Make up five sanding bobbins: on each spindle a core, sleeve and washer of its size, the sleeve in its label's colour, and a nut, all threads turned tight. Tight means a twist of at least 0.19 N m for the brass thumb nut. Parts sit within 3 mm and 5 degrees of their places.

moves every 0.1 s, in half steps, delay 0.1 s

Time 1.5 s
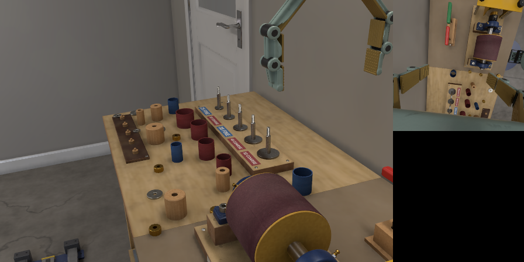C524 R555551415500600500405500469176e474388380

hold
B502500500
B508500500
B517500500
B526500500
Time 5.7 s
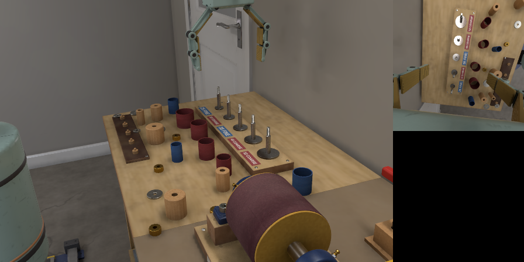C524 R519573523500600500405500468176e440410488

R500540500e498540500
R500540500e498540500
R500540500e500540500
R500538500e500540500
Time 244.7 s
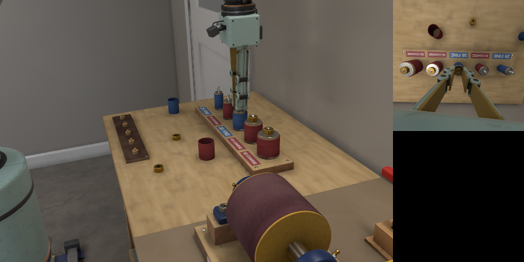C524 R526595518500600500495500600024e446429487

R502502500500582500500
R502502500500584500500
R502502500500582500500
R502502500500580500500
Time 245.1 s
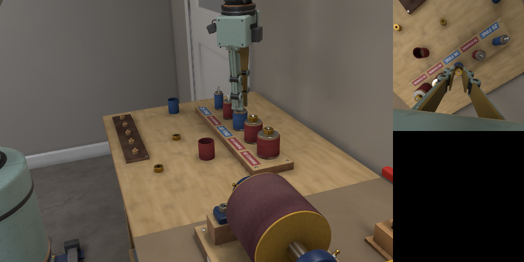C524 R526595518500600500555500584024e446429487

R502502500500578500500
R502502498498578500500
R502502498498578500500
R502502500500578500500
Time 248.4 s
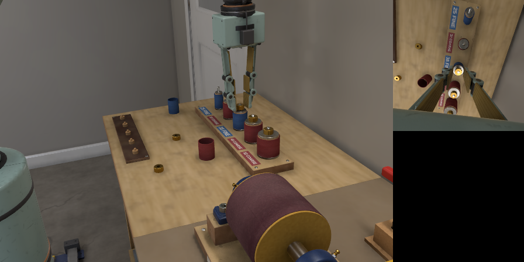C524 R526595518500600500587500550035e446429487

R500500500500422500500
R500500500500420500500
R500500500500418500500
R500500500500418500500
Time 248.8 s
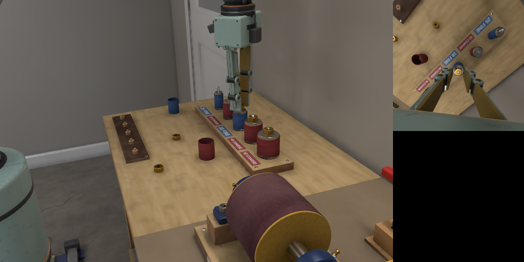C524 R526595518500600500541500591035e446429487

R500500500500420500500
R500500498498422500500
R500500498498422500500
R500500500500420500500
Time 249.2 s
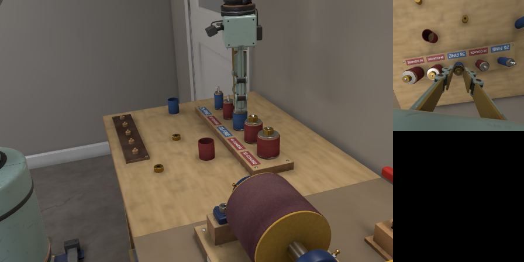C524 R526595517500600500482500598035e446429487

R500500500500418500500
R500500500500418500500
R500500502500420500500
R500500500500420500500
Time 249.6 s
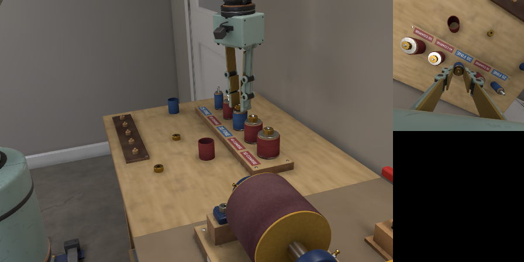C524 R526595518500600500427500569035e446429487

R500500500500418500500
R500500500500418500500
R500500500500420500500
R500500500500420500500
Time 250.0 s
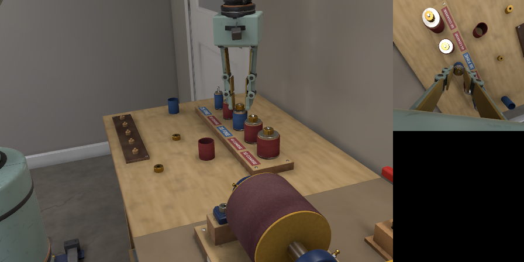C524 R526595518500600500401500513035e446429487

R500500500500418500500
R500500500500418500500
R500500500500420500500
R500500500500422500500
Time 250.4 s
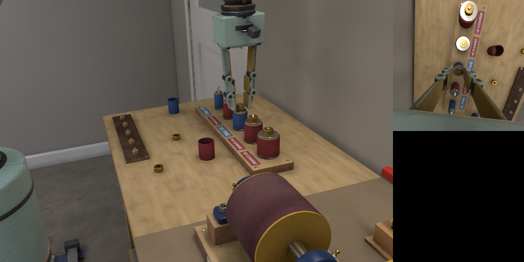C524 R526595518500600500412500452035e446429487

R500500500500422500500
R500500500500422500500
R500500500500422500500
R500500500500422500500
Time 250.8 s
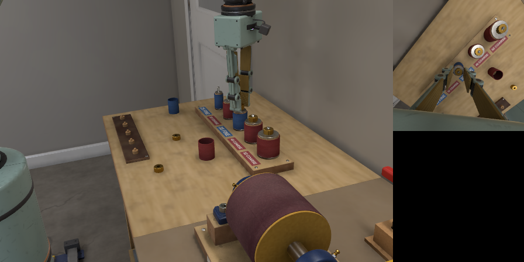C524 R526595518500600500455500411035e446429487

R500500500500428500500
R500500500500440500500
R500500500500450500500
R500500500500458500500
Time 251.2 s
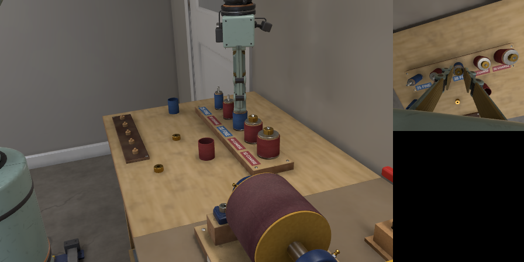C524 R526595518500600500502500400035e446429487

R500500500500470500500
R500500500500486500500
hold
hold
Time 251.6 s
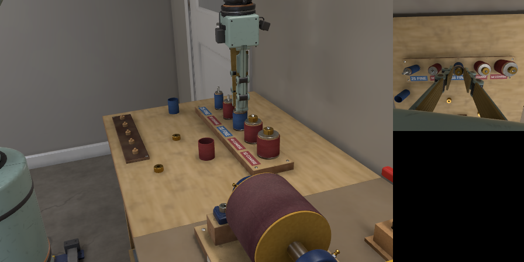C524 R526595518500600500516500401035e446429487

R500500500500502500481
hold
hold
hold
hold
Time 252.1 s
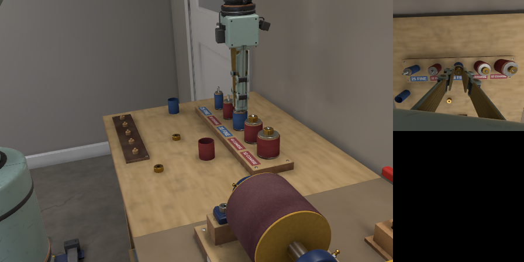C524 R526595518500600500515500401024e446429487

hold
R500500500500508500500
R500500500500526500500
R500500500500546500500
R500500500500564500500
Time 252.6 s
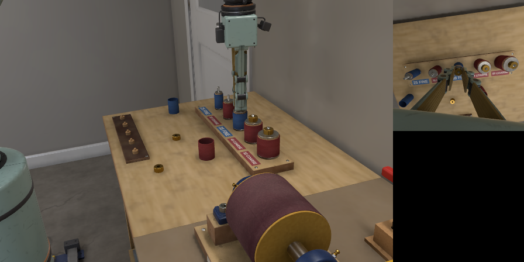C524 R526595518500600500496500400024e446429487

R500500500500574500500
R500500500500576500500
R500500500500578500500
R500500500500578500500
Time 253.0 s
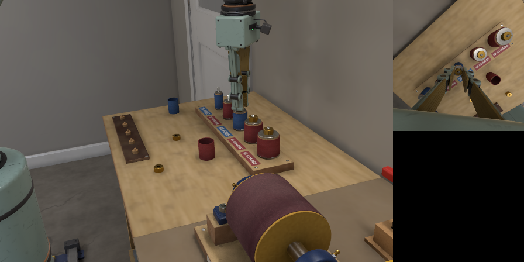C524 R526595517500600500441500419024e446429487

R500500500500578500500
R500500500500578500500
R500500502500580500500
R500500502500582500500
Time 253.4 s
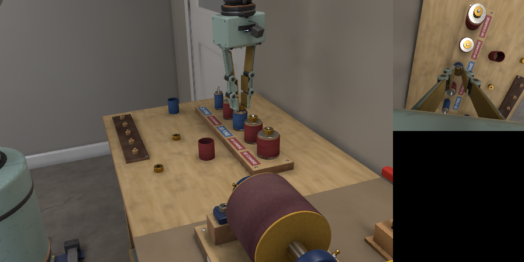C524 R526595517500600500405500467024e446429487

R500500500500582500500
R500500500500580500500
R500500500500578500500
R500500502500578500500
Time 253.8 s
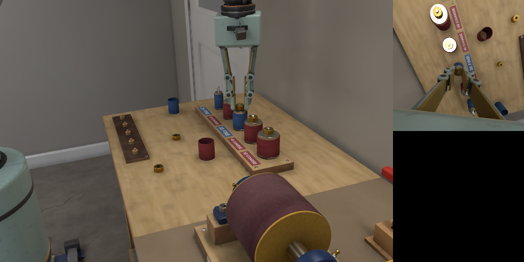C524 R526595517500600500404500528024e446429487

R500500502500580500500
R500500500500582500500
R502500500500582500500
R502500500500582500500
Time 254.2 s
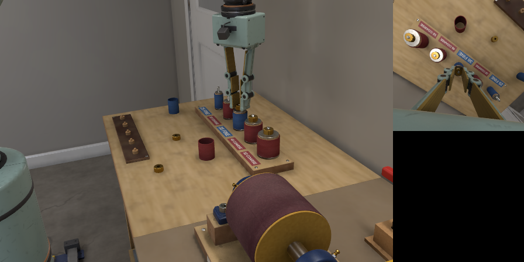C524 R526595517500600500439500579024e446429487

R502500500500582498500
R500500500500580498500
R500500500500580500500
R502500500500582500500
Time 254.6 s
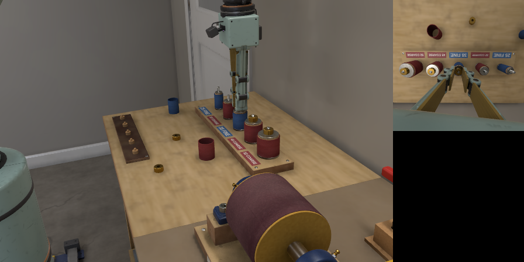C524 R526595518500600500497500600024e446429487

R502500500500582500500
R500500500500582498500
R500500500500582500500
R500500500500580500500
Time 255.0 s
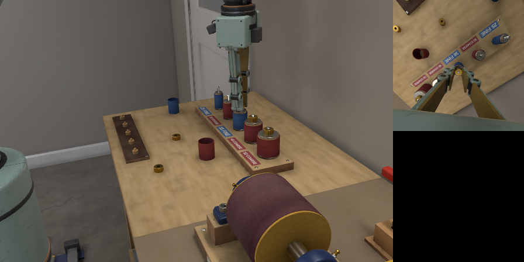C524 R526595518500600500557500582024e446429487

R502500500500578500500
R500500500500578500500
R500500500500578500500
R500500500500576500500
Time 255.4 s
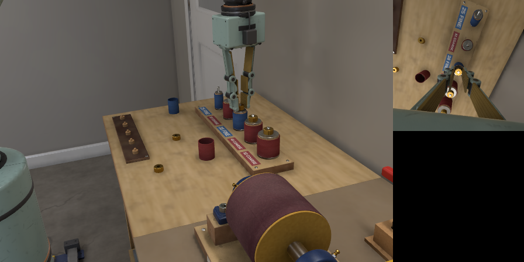C524 R526595518500600500594500535024e446429487

R500500500500576500500
R500500500500578500500
R500500500500578500500
R500500500500578500500
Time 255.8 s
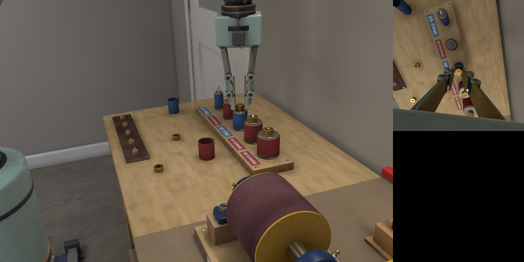C524 R526595518500600500597500477024e446429487

R500500500500578500500
R500500500500570500500
R500500500500560500500
R500500500500550500500
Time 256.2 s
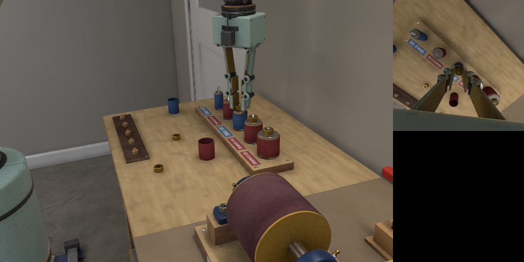C524 R526595518500600500571500430024e446429487

R500500500500540500500
R500500500500528500500
hold
hold
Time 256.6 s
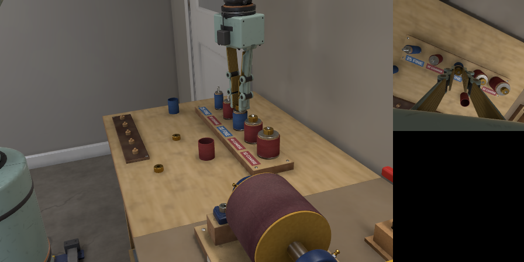C524 R526595518500600500555500416024e446429487

R500500500500500500500
hold
hold
R500500500500500500511
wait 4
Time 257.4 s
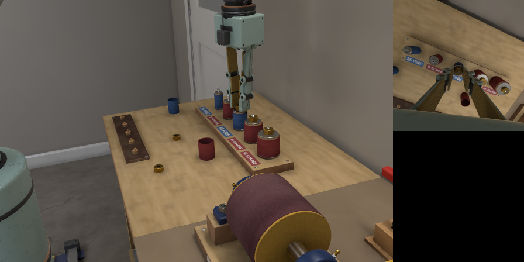C524 R526595518500600500555500416035e446429487

hold
R500500500500490500500
R500500500500472500500
R500500500500452500500
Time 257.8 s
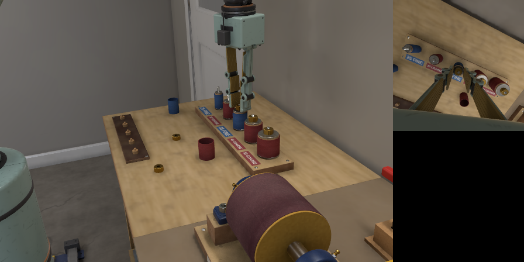C524 R526595518500600500563500422035e446429487

R500500500500434500500
R500500500500426500500
R500500500500422500500
R500500500500422500500
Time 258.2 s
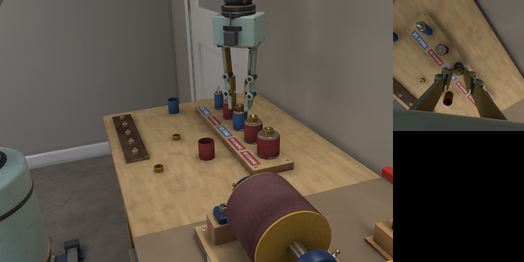C524 R526595518500600500594500466035e446429487

R500500500500422500500
R500500500500424500500
R500500500500424500500
R500500500500422500500
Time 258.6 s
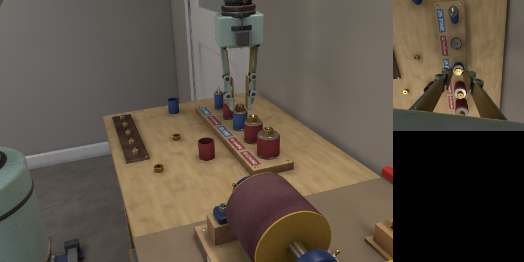C524 R526596518500600500597500525035e446429487

R500500500500422500500
R500500500500422500500
R500500500500422500500
R500500500500424500500
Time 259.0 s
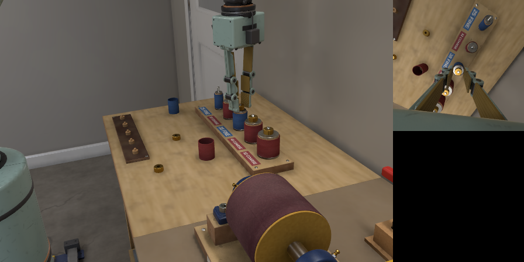C524 R526596518500600500565500576035e446429487

R500500500500422500500
R500500500500420500500
R500500500500420500500
R500500500500422500500
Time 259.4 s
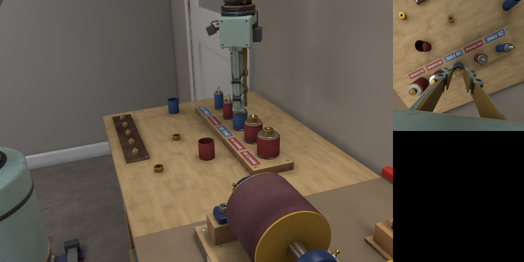C524 R526596518500600500510500599035e446429487

R500500500500422500500
R500498500500420500500
R500498500500418500500
R500500500500418500500
